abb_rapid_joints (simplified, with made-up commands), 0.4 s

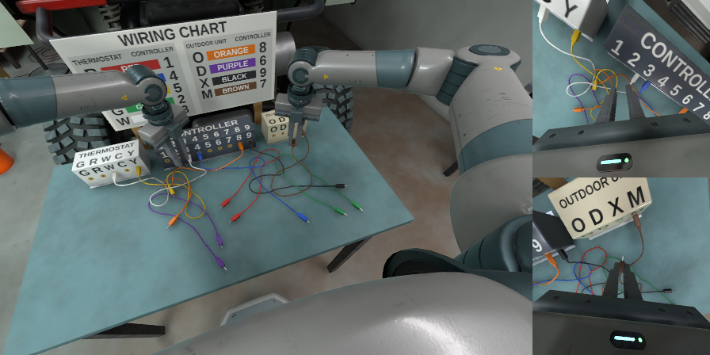R joints 83 48 -93 103 -98 83 -93, 602 -283 87, 1 -1 -100, -52 -86 1, 11. L joints 91 22 -105 89 -89 75 -71, 644 88 85, 0 0 -100, 68 -73 0, 22. Torso joints 720. Base. Camera 125 -25 634, 55 -18 -82, -32 -95 0
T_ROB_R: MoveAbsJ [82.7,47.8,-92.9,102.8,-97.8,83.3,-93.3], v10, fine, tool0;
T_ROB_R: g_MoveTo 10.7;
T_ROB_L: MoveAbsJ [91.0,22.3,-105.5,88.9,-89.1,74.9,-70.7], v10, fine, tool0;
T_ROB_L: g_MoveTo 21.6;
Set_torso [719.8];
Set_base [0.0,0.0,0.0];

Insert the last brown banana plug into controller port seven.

T_ROB_R: MoveAbsJ [83.0,30.3,-92.8,95.0,-98.1,83.6,-105.7], v400, fine, tool0;
T_ROB_R: g_MoveTo 0.0;
T_ROB_L: MoveAbsJ [91.8,26.0,-106.7,94.3,-89.8,74.1,-11.7], v80, fine, tool0;
T_ROB_L: g_MoveTo 24.6;
Set_base [0.1,0.0,0.0];
